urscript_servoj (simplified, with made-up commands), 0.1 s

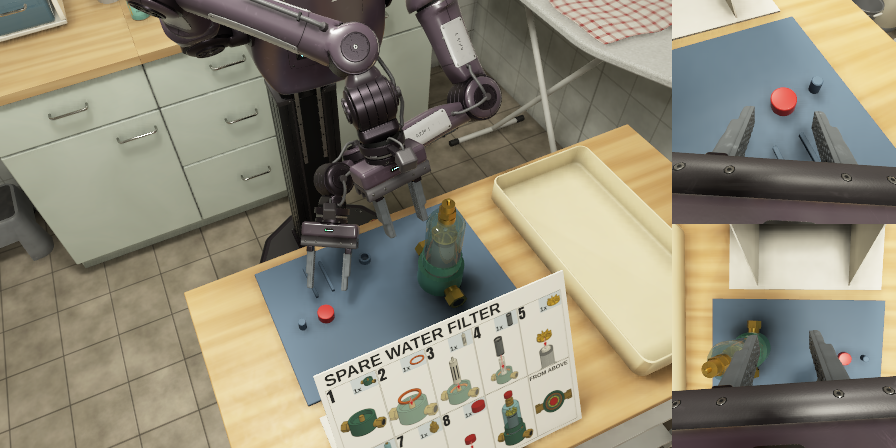R joints 138 14 -129 98 -49 20 -12, 572 -41 308, 39 10 -92, 12 -99 -6, 50. L joints 41 14 -86 97 8 -60 -122, 472 -158 59, 68 -39 -63, -50 -87 0, 58. Torso joints 758. Base. Camera 1099 -322 1046, -60 19 -78, 38 92 -7
right: servoj([2.4040, 0.2524, -2.2519, 1.7043, -0.8555, 0.3541, -0.2115])
right: rq_move(139)
left: servoj([0.7095, 0.2385, -1.5094, 1.6964, 0.1430, -1.0446, -2.1352])
left: rq_move(121)
set_torso([0.758])
set_base([0.000, 0.000, 0.0000])

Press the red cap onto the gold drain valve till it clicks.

right: servoj([2.3928, 0.4393, -2.2443, 1.8078, -0.8313, 0.1766, -0.3876])
left: servoj([0.7100, 0.2380, -1.5108, 1.6948, 0.1444, -1.0442, -2.1353])
set_base([0.000, 0.000, 0.0001])
